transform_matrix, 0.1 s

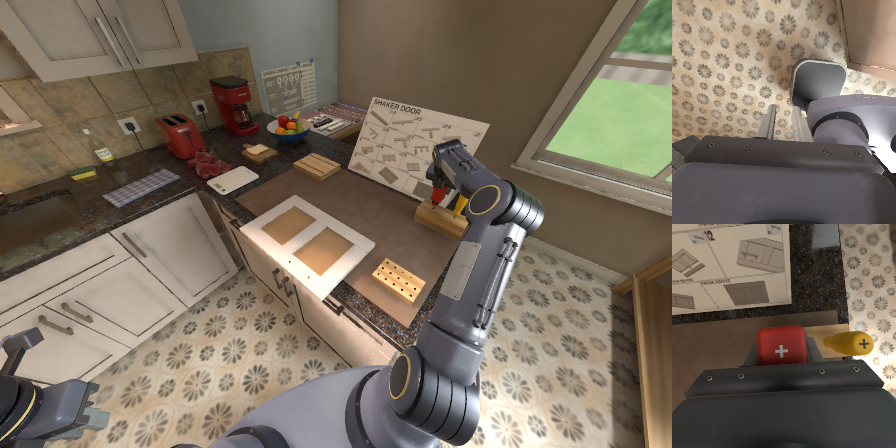R 578 -644 1088, 26 -45 -85, -87 -50 -1, 42. L 203 330 1126, 0 0 -100, 1 -100 0, 22. Base. Head -19 45. Camera 49 -29 1597, 67 -23 -71, -33 -94 0
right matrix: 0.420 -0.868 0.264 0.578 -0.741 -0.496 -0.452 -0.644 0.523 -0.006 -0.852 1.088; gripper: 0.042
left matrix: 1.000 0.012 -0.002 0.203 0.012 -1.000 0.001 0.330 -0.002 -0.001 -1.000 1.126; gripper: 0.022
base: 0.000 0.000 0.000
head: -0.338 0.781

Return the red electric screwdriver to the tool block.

right matrix: 0.421 -0.868 0.262 0.578 -0.743 -0.496 -0.449 -0.644 0.520 -0.005 -0.854 1.089; gripper: 0.066
left matrix: 1.000 0.012 -0.001 0.203 0.012 -1.000 0.001 0.330 -0.001 -0.001 -1.000 1.126
base: 0.000 0.000 -0.001
head: -0.335 0.781
